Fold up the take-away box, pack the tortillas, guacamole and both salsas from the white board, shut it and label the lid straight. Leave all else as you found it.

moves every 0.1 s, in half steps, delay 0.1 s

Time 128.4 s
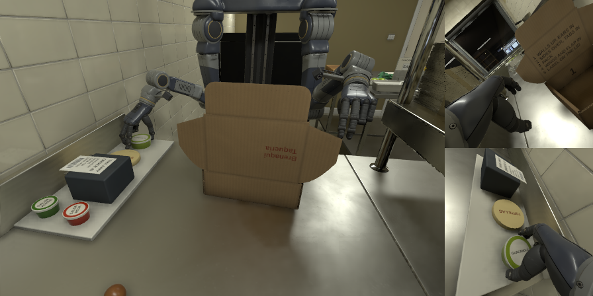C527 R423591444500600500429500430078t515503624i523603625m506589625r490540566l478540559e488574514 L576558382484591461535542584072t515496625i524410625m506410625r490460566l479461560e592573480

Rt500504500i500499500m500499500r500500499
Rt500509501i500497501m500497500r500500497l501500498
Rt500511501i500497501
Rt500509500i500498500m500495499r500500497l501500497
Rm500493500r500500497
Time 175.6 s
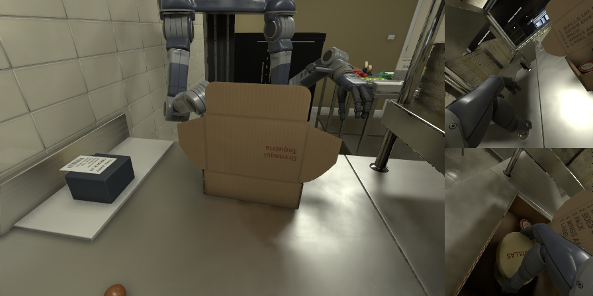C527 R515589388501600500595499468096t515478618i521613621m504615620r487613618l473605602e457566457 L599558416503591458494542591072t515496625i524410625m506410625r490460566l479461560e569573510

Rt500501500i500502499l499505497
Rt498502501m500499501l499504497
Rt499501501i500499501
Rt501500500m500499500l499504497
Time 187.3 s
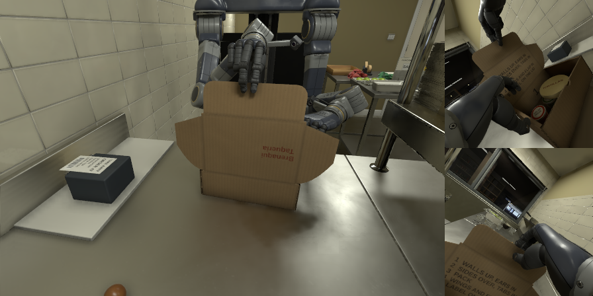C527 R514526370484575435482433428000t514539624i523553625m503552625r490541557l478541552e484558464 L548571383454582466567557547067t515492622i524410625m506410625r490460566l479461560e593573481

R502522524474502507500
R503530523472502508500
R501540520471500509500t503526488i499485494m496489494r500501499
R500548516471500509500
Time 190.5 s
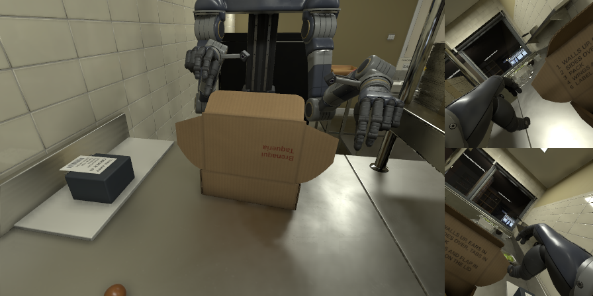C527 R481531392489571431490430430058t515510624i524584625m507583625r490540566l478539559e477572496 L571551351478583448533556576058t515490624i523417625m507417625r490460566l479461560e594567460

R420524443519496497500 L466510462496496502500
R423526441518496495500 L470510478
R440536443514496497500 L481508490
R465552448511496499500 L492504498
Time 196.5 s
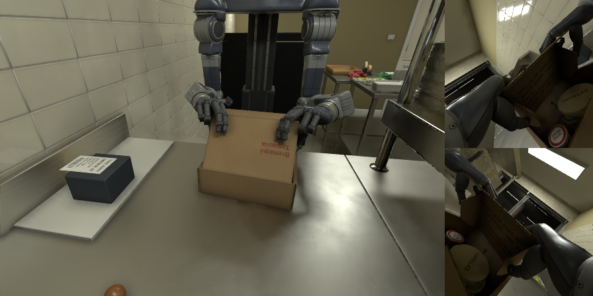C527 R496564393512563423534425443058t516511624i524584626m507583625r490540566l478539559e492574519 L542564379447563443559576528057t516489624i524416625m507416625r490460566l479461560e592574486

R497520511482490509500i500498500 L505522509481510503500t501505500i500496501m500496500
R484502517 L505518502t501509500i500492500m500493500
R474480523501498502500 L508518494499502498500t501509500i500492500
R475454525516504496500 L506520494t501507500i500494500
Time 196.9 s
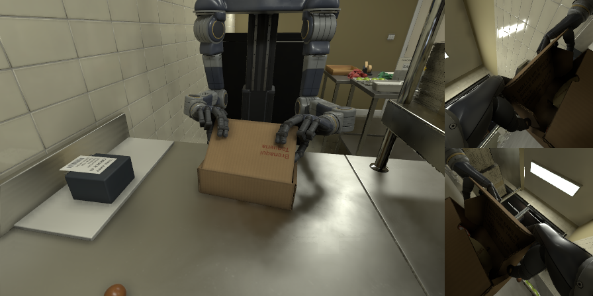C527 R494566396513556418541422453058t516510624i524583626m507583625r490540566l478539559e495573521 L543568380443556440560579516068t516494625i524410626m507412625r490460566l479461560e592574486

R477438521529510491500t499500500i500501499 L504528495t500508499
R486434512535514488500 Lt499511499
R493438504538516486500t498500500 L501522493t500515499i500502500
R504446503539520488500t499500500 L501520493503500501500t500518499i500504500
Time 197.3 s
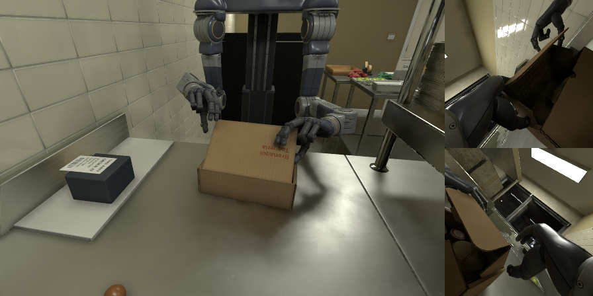C527 R490552401511574434530434431058t516510624i524583625m507583625r490540566l478539559e487574513 L544569380443556440561578516065t516488624i524405625m507410625r490460566l479461560e592574486

R527454508536528487500 Lt500520499i500504500
R549464510532538487500 Lt500522498i500503500
R567484512519542492500 Lt500523498i500503500
R580502514507542496500 Lt500525497
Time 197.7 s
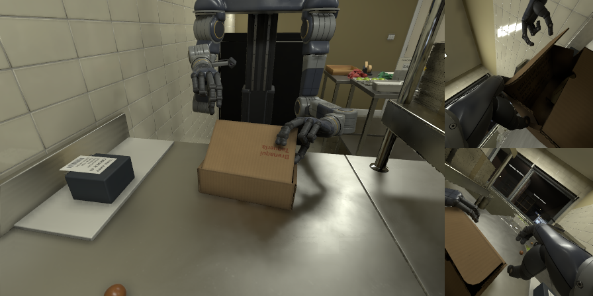C527 R497545404504586449509449415058t515510624i524583625m507583625r490540566l478539559e478573500 L544569380443557440560578517064t515488625i524409625m507410625r490460566l479461560e592574486

R588512512504542498500 L501522493t500526496i500502500
R591514508503542501500 Lt500528496
R583516499503534501500 Lt500529495
R570520490502524499500 Lt500530494
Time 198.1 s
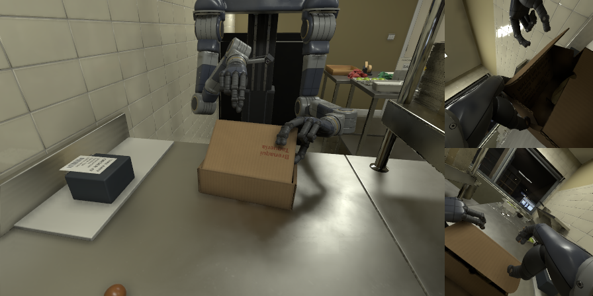C527 R516548407490587452483451414058t515510624i524583625m507583625r490540566l478539559e482570486 L544569380443557440560578516064t515489625i524410625m507410625r490460566l479461560e592574486

R552524483502514499500 L501524493t500530494
R540522481503506501500 Lt499517498i500502500m500501500
R522514486 Lt499505500i500504500m500504500r500500498l500499498
R507506492502500499500 Lt500498500i500506500m500506500r500500497l500500497
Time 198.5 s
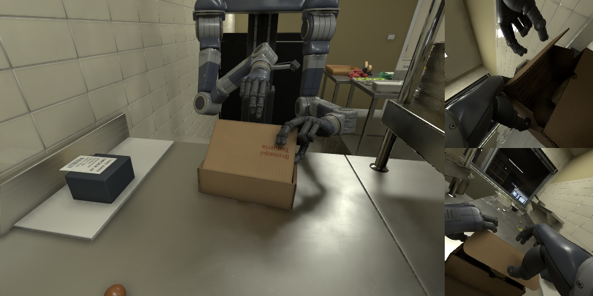C527 R526552405485588454475452416058t515510624i524583625m507583625r490540566l478539559e486568480 L544569380443557440560578517063t516489625i524411625m507410625r490460566l479461560e592574486

Lt500502500m500504500
Lt501503500i500506500m500505500r500500497l501500497
Lt501506500i500505500m500504500r500500497
Lt500508500m500503500l500499498
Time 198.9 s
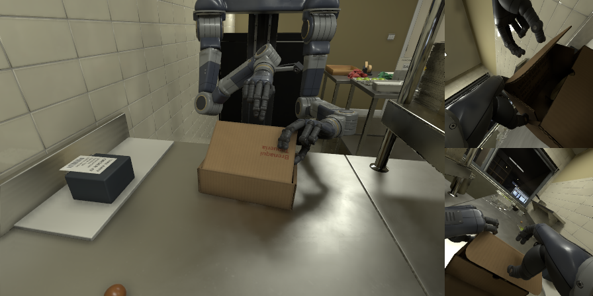C527 R527553404486588455474453416058t515510624i524583625m507583625r490540566l478539559e486568479 L545571379443557441560578517050t515481624i524416625m507416625r490460562l479461556e592574486

Lt500509500i500503500r500499498
R497500499 Lm500499500r500499500
Lt501509500i500502500l500500501
Lt501510501r500500502l500500502
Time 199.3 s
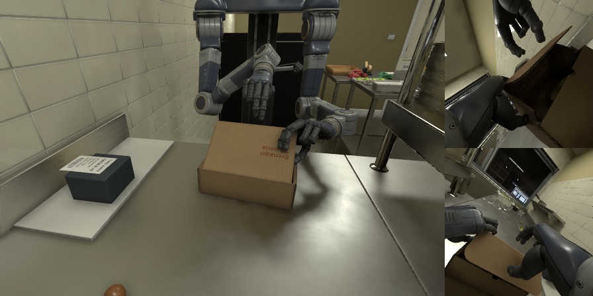C527 R527552404486588455474453416058t515510624i524583625m507583625r490540566l478539559e486568480 L544571379443557440560578517050t515482624i524417625m507417625r490459561l479460555e592574486

hold
Lr500500502l500500502
R499508498 Lm500499500
R496524493502500499500 Lr500500502
R497532490504502498500 Ll501501501
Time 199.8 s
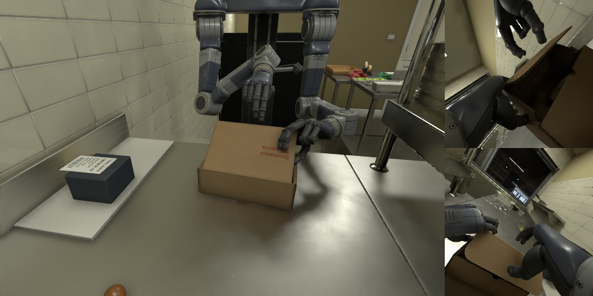C527 R526555403486588456474453415058t515510624i524583625m507583625r490540566l478539559e485568481 L544571379443557440560578517050t515482624i524417625m507417625r490459564l478460557e592574486

R497526490505502497500 Li500501500
R497520490502500499500
R495518491495500503500
R494520489490500503500
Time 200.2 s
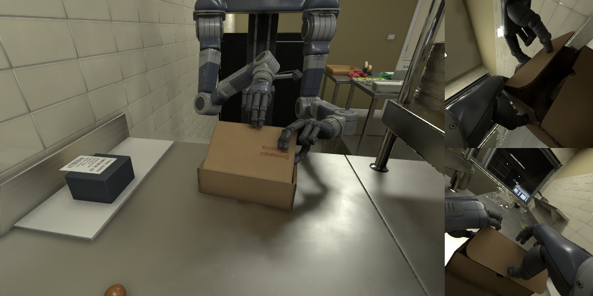C527 R526560401486589456474454415058t515510624i524583625m507583625r490540566l478539559e485569483 L544571379443557440560578517050t515482624i524417625m507416625r490459565l479461558e592574486

R494518485490500503500
R493518479498500501500
R490516473512500496500
R489516472520500494500
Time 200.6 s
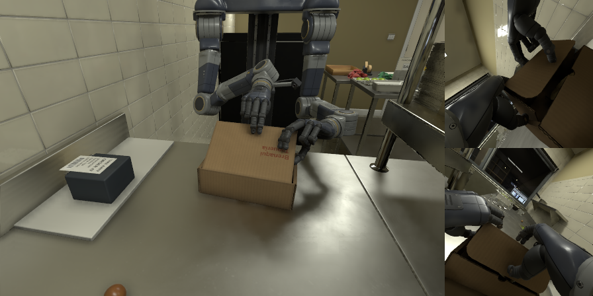C527 R525563397486589456473454415059t515509624i524583625m507583625r490540566l478539559e484569483 L544571379443557440560578517050t515482624i524417625m507416625r490459565l479461558e592574486

R490516473520500494500
R490514478515500494500t500502500
R493512483513500495500t501503500 Lt501511500
R495508487509500495500t501504500
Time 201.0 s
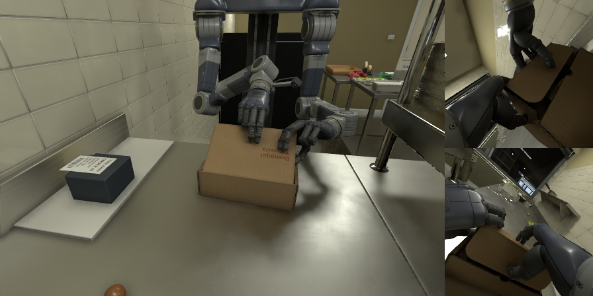C527 R523566393489594468472466410062t514507624i524584625m507584625r490540565l478539559e485567478 L544571379443557440560578517049t513481624i524417625m507416625r490459565l479461558e592574486

Rt502505501m499500500
R498506496502500499500t502504501i500499501
Rt502508500i500497500m500498500r500500501
Rt502511500i500496500m500496500r500500499l501500498
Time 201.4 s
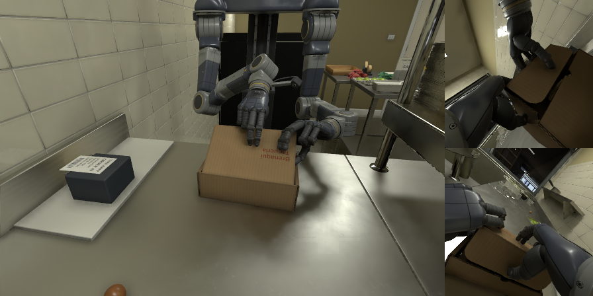C527 R523566392490595470472469409063t514506624i524583625m506584625r490540565l478539559e485566477 L544571379443556440560578516049t513481624i524417625m507416625r490459565l479461558e592574486

R499506498500498500500r500501498
R498508496498496501500t501509500l500500498
R498510496496494500500r500501498l500500498
R497510495496492500500
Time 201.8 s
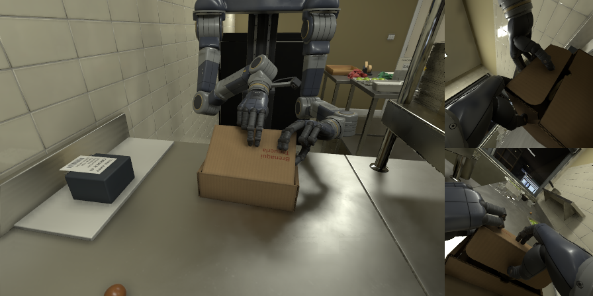C527 R523567391491594468474466409058t515508625i524581625m506582625r490541562l479540557e484567478 L544571379443556440560578516049t513481624i524417625m507416625r490459565l479461558e592574486

R497510495498492501500r500500499l500501498 Lt502507501i500501500m500502500r500500502l500500501
Rt499508500r500500498l500501498 Lt503518500i500492500m500493500
Rt499505500m501500500 Lt504521500l500500501
Rt498504499i500501500m501501500 Lt504525500
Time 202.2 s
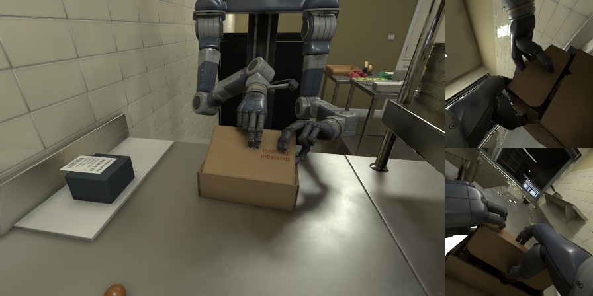C527 R522567391491594467478465409057t515509625i524580625m506581625r490541559l478541554e483567479 L544571379443556440560578516055t513482624i524412625m507412625r491459566l479461559e592574486

Rt498502499r500500501 Lt505527499i500498500
Rt499502500m500501500l501499501 Lt506528498
Rt499502500m500501500r500500503l501499502 Lt506530497
Ri500501500 Lt507531496
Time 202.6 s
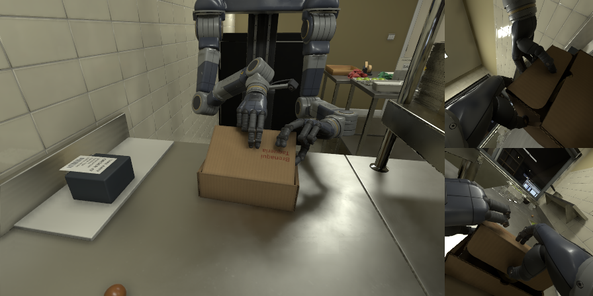C527 R522568391492594467478466409060t515507624i524582625m507582625r491541561l479540555e483567479 L544570379443556440560578515062t513486625i524410625m507410625r491459566l479461559e592574485

Rt499502500r500500503l500500502 Lt507532495
R499504498 Lt508534494
R498508501500500500500t500504500 Lt508535493
R500516504502500499500t500506500i500499500m499499500 Lt508535493
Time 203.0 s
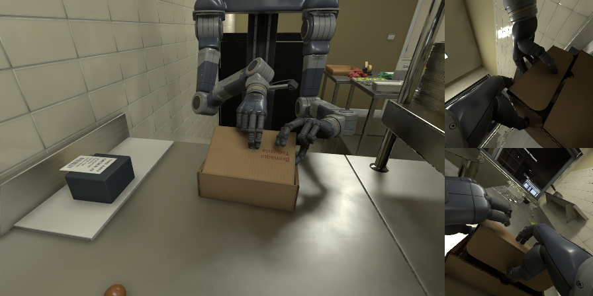C527 R522569391492594467478466409061t516506624i524583625m507583625r491541563l479540557e483567480 L543569379443555440560579515064t513489625i524410625m507410625r491459566l479461559e592574485

R501518506504500500500t500508500i500497500m499498500r499500499l500500499 Lt509532493
R501516506508500498500r499500498l500500498 Lt510529494
R500518504512500498500t499509500m500495500r500500497 L510512502t511526494
R501518506516500496500m500496500l501501498 L513498500t511523495
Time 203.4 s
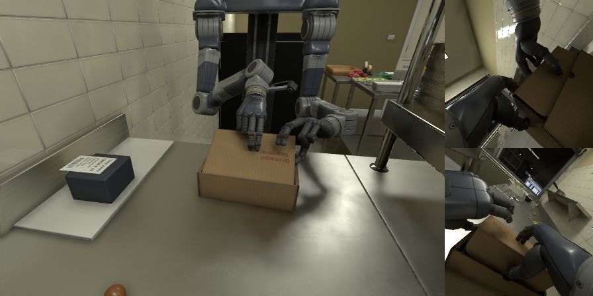C527 R523571392493596471478471407060t515507624i524582625m506584625r490541561l478540555e483568480 L544569379443556440560578515065t516490625i524410625m507410625r491459566l479461559e592574485

R502516512514500497500r500501497l501501498 L523484501508494502500t511520496
R505514518511500499500t500507500m500497500l500501498 L536472508514486504500t509515497
R507518526504500500500t500506500i500498500 L548472517520474508500t503509498
R507520530496500500500t500505500r500500501 L553474524526466511500t494494502
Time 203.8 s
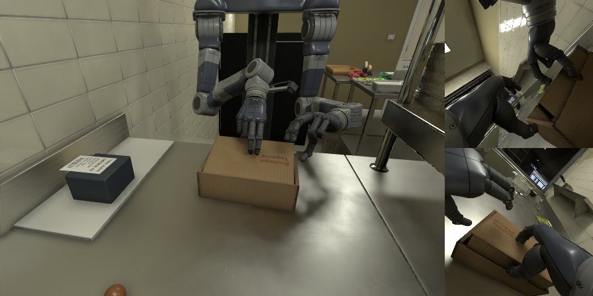C527 R523574394494597477477477406057t515511624i524582625m507585625r490542558l478541553e484568481 L552564380447560440555578529083t527508621i524410625m507410625r491459566l479461559e592574490

R507524530490500503500i500499500m500497500l501500501 L553480526527464513500t491490503
R505524527488500504500t500497500i500502500m500500501r500498507l501498506 L546484523524466510500
R505522518490500503500 L530492513515478508500t495495501
R504520512494500501500m499499500 L511498503506492503500
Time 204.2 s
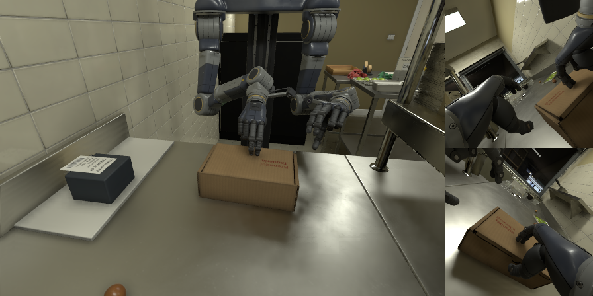C527 R524578399492595469478468408058t515511624i524583625m507586626r490540564l479539558e484571489 L562561385456566439539575553073t517498624i524410625m507410625r491459566l479461559e591574499

R501518506m499497500r500500502l500500502 L502500499t498499500
R500514504
R500510504500500500500m500495500
hold
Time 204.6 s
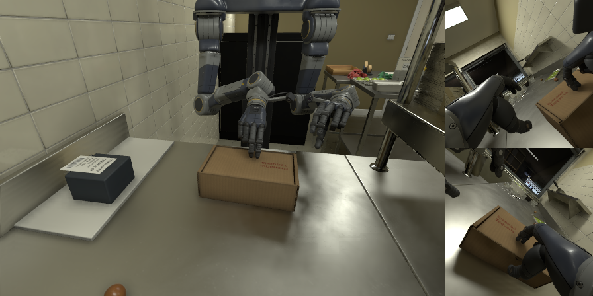C527 R524580399492594467478466409060t515510624i524583625m506586625r490540566l479539560e483572492 L562561384456567440539575554072t516497624i524410625m507410625r491459566l479461559e591574499

hold
Rm500494500
Rm500493500
hold
Rm499493500
Rm499492499 L496500502
hold
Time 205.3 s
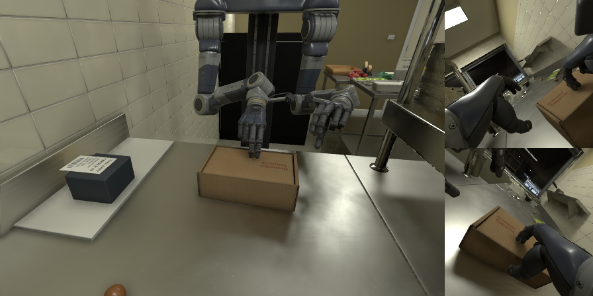C527 R524580399492594467478466409059t515510624i524583625m506586625r490540566l479539560e483572492 L562561384456567440539575554072t516497624i524410625m507410625r491459566l479461559e591574499

hold
Rm500491500
hold
R500502509m500491500
R499482512
R490460512502500499500t500506500i500494500
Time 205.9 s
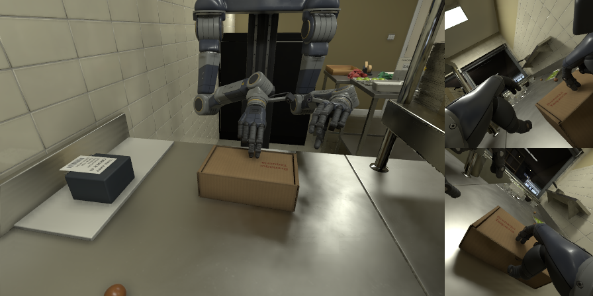C527 R524579400491594468478467408057t515510624i524583625m506582625r490540566l479539560e484572492 L561562384456567440539575554072t516497624i524410625m507410625r491459566l479461559e591574499

R465446512496500500500t500512500i500487500m500491500
R436450512494502501500t500512500m500493500
R413462510492502502500t500511500i500490500m500495500
R400470508488502504500t500503500i500496500m500496500 L499500503
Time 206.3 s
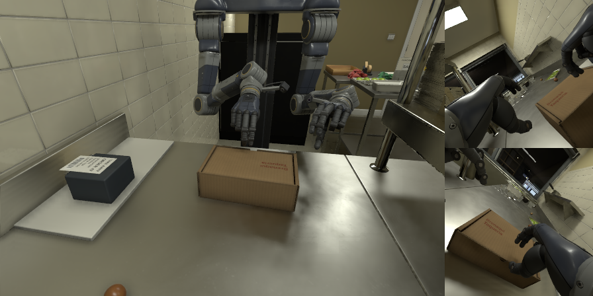C527 R514569401491593465477464410035t515521624i524571625m506571625r490540566l479539560e482573497 L562562384456567440539575554072t516497624i524410625m507410625r491459566l479461559e590574499

R393476507487504505500t500503500i500497500
R394478505488502504500t500501500i500499500m500499500
R395480506488502504500t501508498i499496499m500497499r500500499l500500499
R393482507487504505500t500501500i500501500m501500500r500500501l501500500
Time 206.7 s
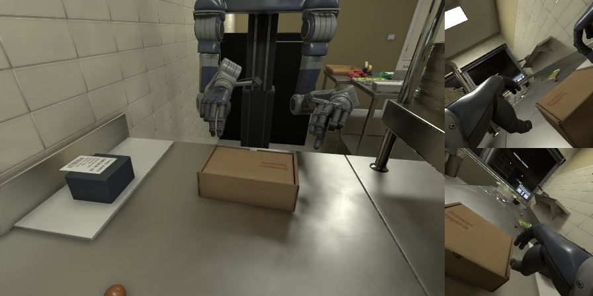C527 R491564401488590457477455413028t515525624i524568625m506568625r490540566l479539560e484574509 L561562384456567440539575554072t516497624i524410625m507410625r491459566l479461559e590574499

R393484507487504505500t500506499i500497500m500497499r500500499l500500499
R393488507487502505500t500498501i500501501m500501501r500500501l500500501
R393492507487502505500t500498501
R393496507488502504500m500501501
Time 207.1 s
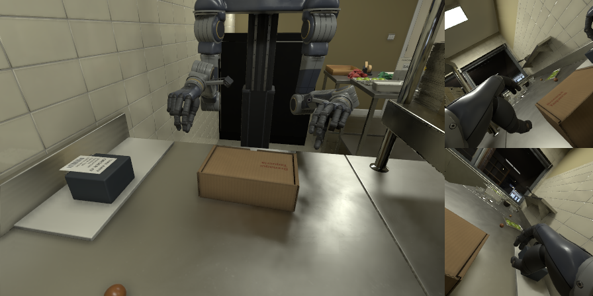C527 R467560402484584449477446419023t515529624i524566625m506567625r490540566l479539559e488574514 L561562384456567440539575554072t516497624i524410625m507410625r491459566l479461559e591574499

R393496507488502504500
R393500507487502505500
R394502509487502505500
R394504509488502504500
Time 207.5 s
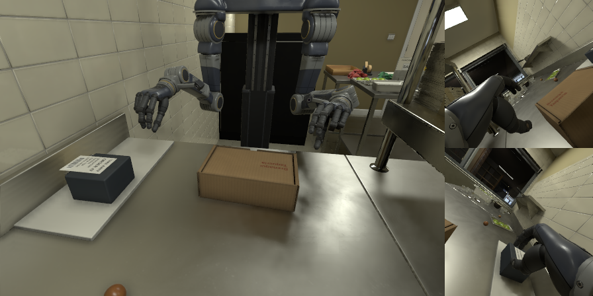C527 R443560403481579442477439424026t515526625i523567626m506567626r490540566l479539560e487574512 L561562384456567440539575554072t516497624i524410625m507410625r491459566l479461559e591574499

R396506508488502504500
R400506508488504504500
R412506509488502504500e465496485
R425506508490502503500
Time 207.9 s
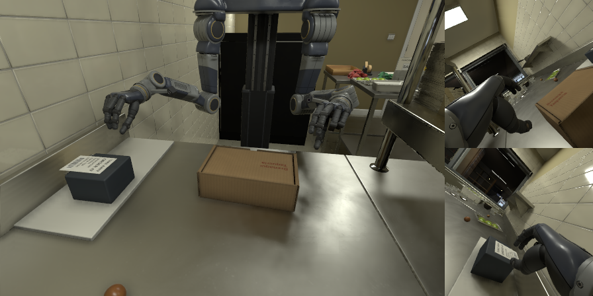C527 R419561403478573435477432430026t515526625i523567626m506567626r490540566l479539560e481574507 L561562384456567440539575554072t516497624i524410625m507410625r491459566l479461559e590574499

R438504508492502502500
R459502504
R481500503498500501500
R496498502
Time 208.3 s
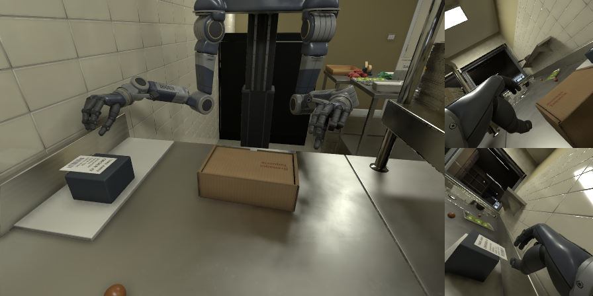C527 R407562404477570432478428434026t515526625i523567626m506567626r490540566l479539560e476573505 L561562384456567440539575554072t516497624i524410625m507410625r491459566l479461559e591574499

hold
hold
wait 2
R505498502
R507498501
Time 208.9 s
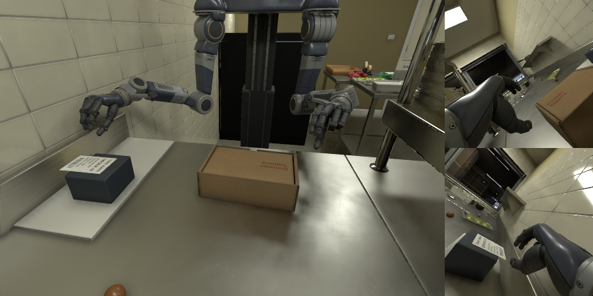C527 R407562404477570432478428434026t515526625i523567626m506567626r490540566l479539560e476573505 L561562384456567440539575554072t516497624i524410625m507410625r491459566l479461559e591574499

hold
hold
hold
R499520494488500504500
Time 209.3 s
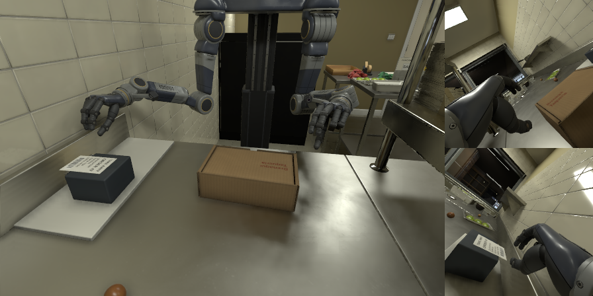C527 R408562404476569431478427435026t515526625i523567626m506567626r490540566l479539560e476573505 L561562384456567440539575554072t516497624i524410625m507410625r491459566l479461559e591574499

R499544485479500507500
R494556476477500508500
R489558467477500508500e500498482
R483544459483502507500e490496464
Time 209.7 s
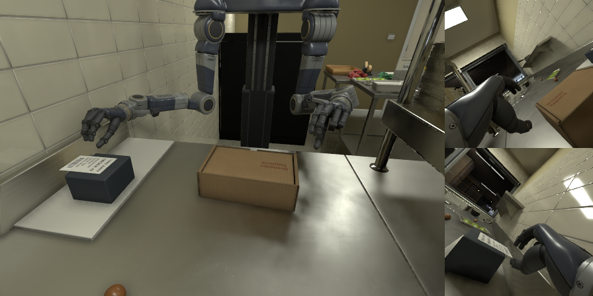C527 R406573398474556422482417447026t515526625i523567626m506567626r490540566l479539560e478573504 L561562384456567440539575554072t516497624i524410625m507410625r491459566l479461559e591574499

R482522453491502505500
R484506457
R489502467
R493498483
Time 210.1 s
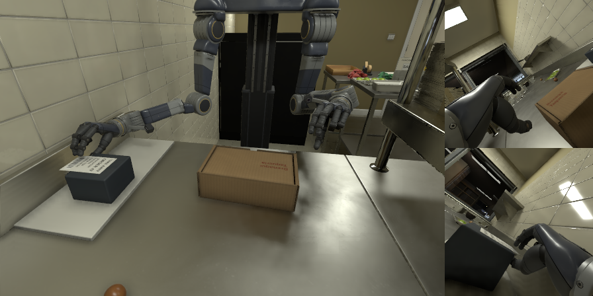C527 R403577388472553420483415450026t515526625i523567626m506567626r490540566l479539560e473572497 L561562384456567440539575554072t516497624i524410625m507410625r491459566l479461559e591574499

R500496496
hold
Rt500503500i500498500m500498500
Rt500507500i500494500m500494500
